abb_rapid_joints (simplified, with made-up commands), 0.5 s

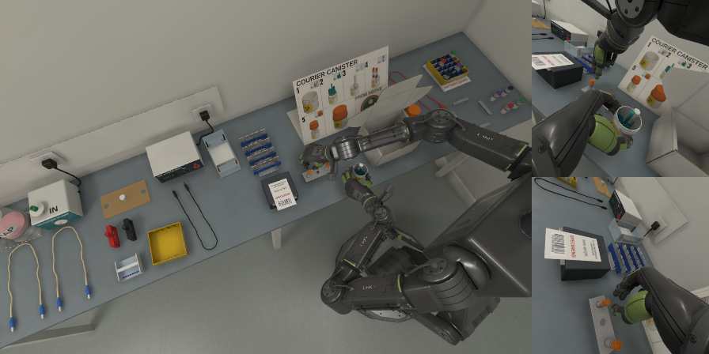R joints 76 -6 -91 60 52 -56 46, 562 155 103, 1 -3 -100, 86 51 -1, 13, tips 15 32 125, 23 60 126, 6 61 126, -10 40 66, -21 39 60. L joints 24 39 -69 128 -21 -65 139, 421 33 109, 44 -73 -52, -85 -53 3, 48, tips 15 -16 124, 24 -78 125, 6 -78 125, -10 -43 56, -22 -42 51. Torso joints 455. Base. Camera 264 553 1183, 32 -20 -93, -62 -79 -4
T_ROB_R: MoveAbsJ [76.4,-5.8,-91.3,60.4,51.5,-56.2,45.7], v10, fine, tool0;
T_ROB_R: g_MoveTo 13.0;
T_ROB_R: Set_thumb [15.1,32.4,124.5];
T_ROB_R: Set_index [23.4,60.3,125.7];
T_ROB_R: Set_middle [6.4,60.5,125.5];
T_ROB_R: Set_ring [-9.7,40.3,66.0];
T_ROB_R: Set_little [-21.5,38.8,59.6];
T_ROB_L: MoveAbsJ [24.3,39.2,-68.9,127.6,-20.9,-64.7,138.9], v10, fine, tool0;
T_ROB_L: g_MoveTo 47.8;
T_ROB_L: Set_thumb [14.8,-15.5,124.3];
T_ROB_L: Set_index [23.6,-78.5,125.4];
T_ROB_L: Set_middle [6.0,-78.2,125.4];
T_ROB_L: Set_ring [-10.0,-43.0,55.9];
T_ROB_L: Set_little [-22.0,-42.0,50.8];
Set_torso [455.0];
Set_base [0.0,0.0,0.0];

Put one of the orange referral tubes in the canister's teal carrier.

T_ROB_R: MoveAbsJ [73.4,-7.7,-94.1,56.4,49.8,-51.7,46.9], v80, fine, tool0;
T_ROB_R: g_MoveTo 0.0;
T_ROB_R: Set_thumb [15.9,38.0,123.6];
T_ROB_R: Set_index [23.7,54.3,124.8];
T_ROB_R: Set_middle [6.3,55.8,124.4];
T_ROB_R: Set_ring [-9.7,39.7,65.5];
T_ROB_R: Set_little [-21.4,38.9,59.6];
T_ROB_L: MoveAbsJ [24.4,39.2,-68.9,127.8,-20.7,-64.9,138.8], v10, fine, tool0;
T_ROB_L: g_MoveTo 33.0;
T_ROB_L: Set_thumb [19.0,-55.6,111.3];
T_ROB_L: Set_index [22.0,-56.9,121.2];
T_ROB_L: Set_middle [5.2,-58.4,119.9];
T_ROB_L: Set_ring [-10.2,-43.2,55.8];
T_ROB_L: Set_little [-21.6,-42.0,50.7];
Set_torso [453.7];
Set_base [0.0,0.1,0.0];
